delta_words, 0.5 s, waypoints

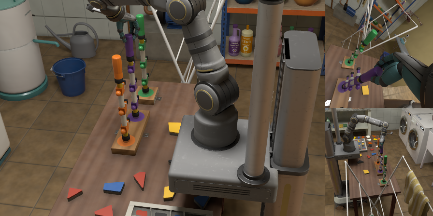R -150 699 1405, -1 100 0, 72 1 70, 21, tips 12 23 104, 21 56 105, 4 56 105. Base. Camera 1069, -3 58 81, 100 4 0

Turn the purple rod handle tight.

R away 1 cw 32 tipright 1 close 16t505529488i497483494m500487495 B500500500
